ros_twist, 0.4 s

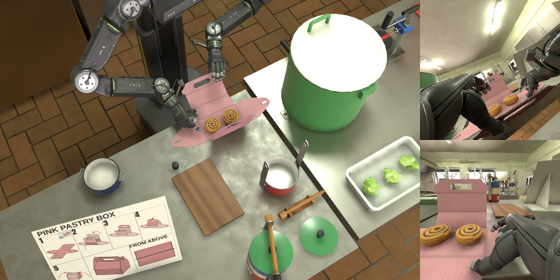R 435 -184 19, 50 53 -69, 84 -49 24, 46, tips 19 0 103, 12 81 105, 5 37 62, -8 34 55, -18 32 50. L 335 -31 77, 54 -53 -65, -66 21 -72, 71, tips 12 3 105, 18 -81 106, 4 -80 105, -10 -81 102, -23 -80 90. Base. Camera 1170 -662 1628, -36 26 -90, 61 79 -1

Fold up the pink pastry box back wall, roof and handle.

right_twist: {linear: {x: 0.001, y: 0.000, z: 0.000}, angular: {x: 0.00, y: 0.00, z: 0.00}}
right_gripper: {position: 0.050}
right_thumb: {thumb_x: -0.007, thumb_y: -0.003, thumb_z: 0.000}
right_index: {index_x: 0.000, index_y: 0.000, index_z: 0.000}
right_middle: {middle_x: 0.000, middle_y: 0.000, middle_z: 0.000}
right_ring: {ring_x: 0.000, ring_y: 0.000, ring_z: 0.000}
right_little: {little_x: 0.000, little_y: 0.000, little_z: 0.000}
left_twist: {linear: {x: 0.034, y: -0.005, z: 0.034}, angular: {x: 0.03, y: 0.09, z: -0.02}}
left_gripper: {position: 0.069}
left_thumb: {thumb_x: 0.000, thumb_y: 0.000, thumb_z: 0.000}
left_index: {index_x: 0.000, index_y: 0.000, index_z: 0.000}
left_middle: {middle_x: 0.000, middle_y: 0.000, middle_z: 0.000}
left_ring: {ring_x: 0.000, ring_y: 0.000, ring_z: 0.000}
left_little: {little_x: 0.000, little_y: 0.000, little_z: 0.000}
cmd_vel: {linear: {x: 0.000, y: 0.000}, angular: {z: 0.000}}
